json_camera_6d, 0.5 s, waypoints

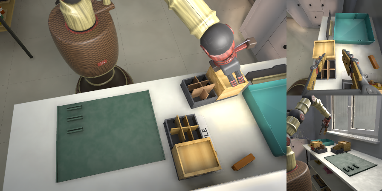R 342 -82 726, 53 24 81, 30 85 -44, 60. Camera 853, -1 -47 -88
{"arm": {"position": [0.342, -0.082, 0.726], "rotation": [0.793, -0.476, -0.381, 0.296, 0.847, -0.442], "gripper": 0.060}}

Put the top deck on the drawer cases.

{"arm": {"position": [0.341, -0.083, 0.725], "rotation": [0.792, -0.476, -0.382, 0.296, 0.847, -0.442], "gripper": 0.060}}
